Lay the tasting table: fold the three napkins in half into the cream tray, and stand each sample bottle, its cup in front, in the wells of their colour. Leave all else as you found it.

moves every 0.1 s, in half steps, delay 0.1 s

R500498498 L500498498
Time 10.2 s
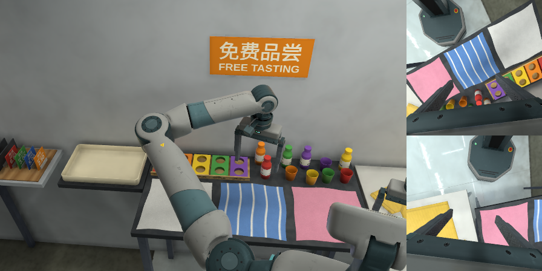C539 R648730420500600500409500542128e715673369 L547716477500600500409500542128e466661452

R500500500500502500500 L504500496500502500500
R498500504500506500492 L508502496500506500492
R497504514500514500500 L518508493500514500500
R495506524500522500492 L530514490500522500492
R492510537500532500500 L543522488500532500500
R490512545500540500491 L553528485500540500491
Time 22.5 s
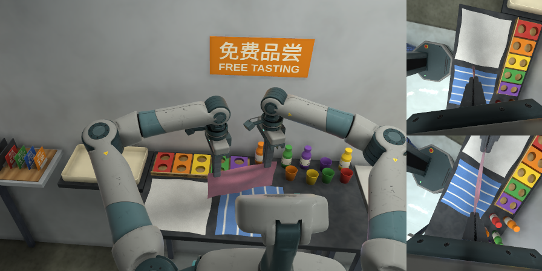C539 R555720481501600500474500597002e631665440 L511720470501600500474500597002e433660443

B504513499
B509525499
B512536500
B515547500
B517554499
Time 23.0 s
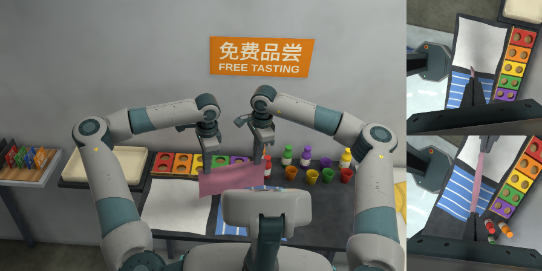C539 R545721486500600500474500597002e620666444 L501720474500600500474500597002e423660446

B520560499
B521564499
B522566499
B521566499
B521564500
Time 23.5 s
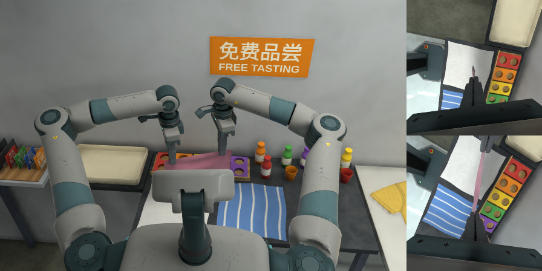C539 R510721500500600500474500597002e584666459 L466721489500600500475500597002e386660461

B519561500
B518555500
B515547500
B512538500
B508527500
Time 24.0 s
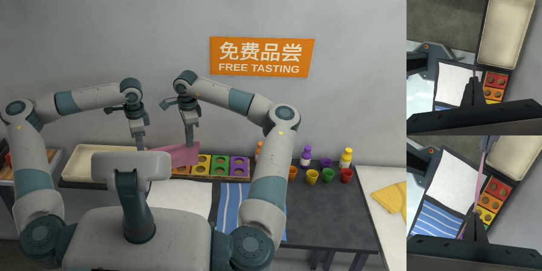C539 R486721510501600500474500597002e562665468 L441721498500600500475500597002e364660470

B505516500
hold
hold
hold
hold
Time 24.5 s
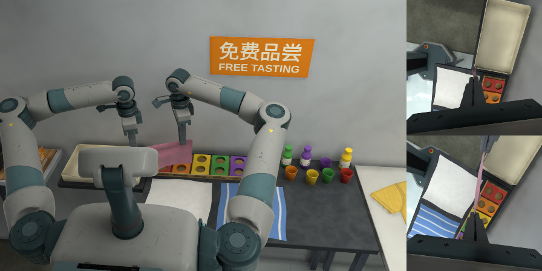C539 R481721512500600500474500597002e554665471 L437720500500600500475500597002e356660473

hold
hold
hold
hold
hold
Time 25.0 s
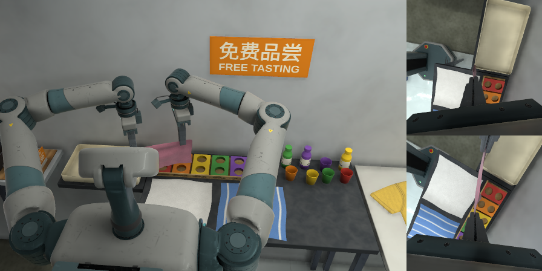C539 R480721512500600500474500597002e554666471 L436721500500600500475500597002e356660473

hold
hold
hold
hold
hold
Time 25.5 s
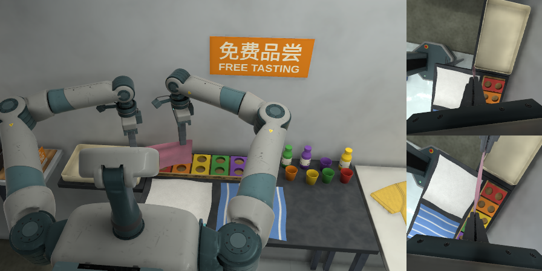C539 R481721512500600500474500597002e554666471 L436721500500600500475500597002e356660473

R494500500502500500500 L494498502502500500500
R486500505504502500500 L486500509504502500500
R473502512508504502500 L471502520508504502500
R459502518512506501500 L458504528512506501500
R443504525518510501500 L442504539518508501500
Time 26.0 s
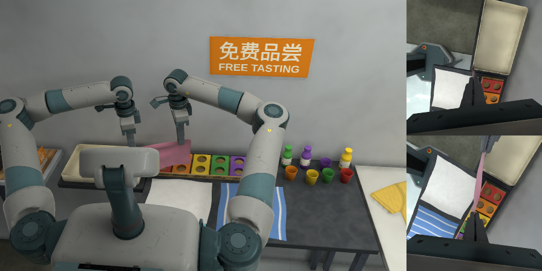C539 R477721513500600503476497597002e552665471 L433721503500600503476497597002e354661472

R432504530522510501500 L431504548520510501500
R426506534524512503500 L425506552522512503500
R424506534524512503500 L421506555524512503500
R424506534524512503500 L421506555524512503500
R424506534524512503500 L423504554524512503500e440514461
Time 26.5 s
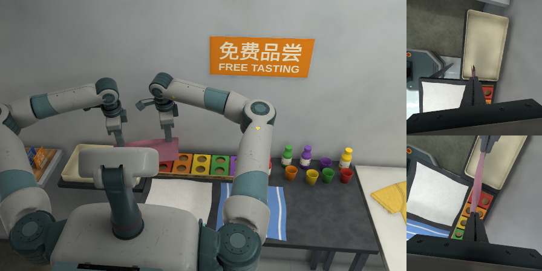C539 R465722519500599515483485597002e544665473 L420722512500599515483485597002e345663467

R424504534524512503500 L423504554524512503500
R424504536524512503500 L423504554524512503500
R424504536524512505500 L423504556524512503500
R424504534526512503500 L423504556524512503500
R424504534526512503500 L423504556524512503500
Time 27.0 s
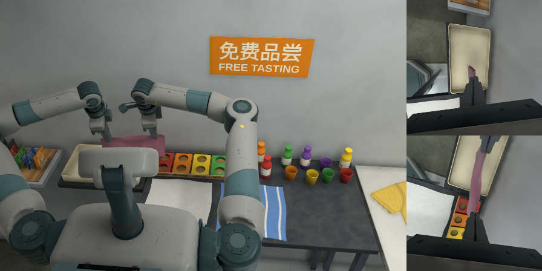C539 R450724526500595530491470595002e531665475 L405724523500595530491470595002e334666460

R424504534526512503500 L423504554524512503500
R426502534524512503500 L423504554524512503500
R426504534524512503500 L423502554526514503500
R426504534524512503500 L423502554526514503500e455522454
R426504534524512503500 L425502554524512503500
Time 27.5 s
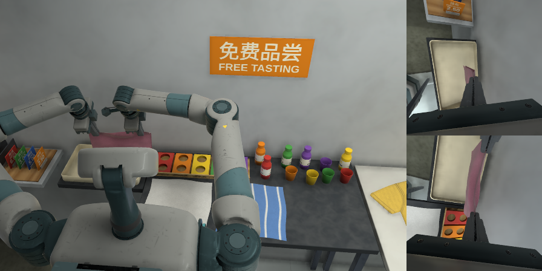C539 R434725534503589546500454589002e513665475 L389725534502589546500454589002e322672450

R430502532524510503500 L429502550522512503500
R437500528520510503500 L438500546520510503500
R453500521516506503500 L452500535516508501500
R467498514512504503500 L467498524512504501500
R482498507508502502500 L481498513
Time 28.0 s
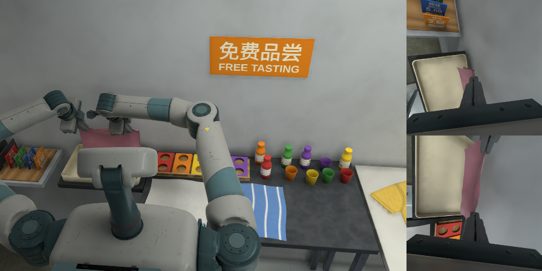C539 R423726539505583555505445583002e502667474 L378726543504583555506445583002e317675444

hold
hold
R502498498 L500496498502502500500
hold
hold
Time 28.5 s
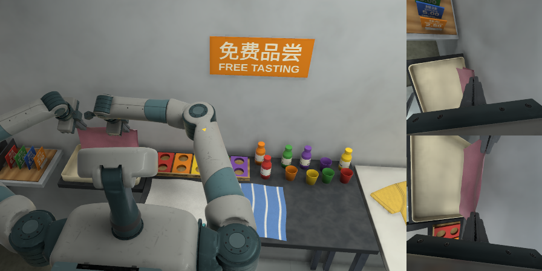C539 R422726540505582557506443582002e499667474 L376726544505582557507443582002e316676443

hold
hold
hold
hold
hold
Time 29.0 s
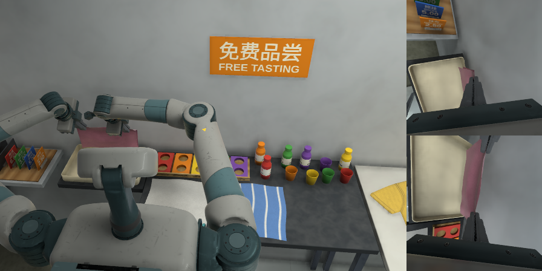C539 R422726540505582557506443582002e499667474 L376726544505582557507442581002e316676442

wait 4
R502502498 L502504498
R500510500 L502510500
R500520502 L500520502
R500528504 L498526504
R500532506 L498532506
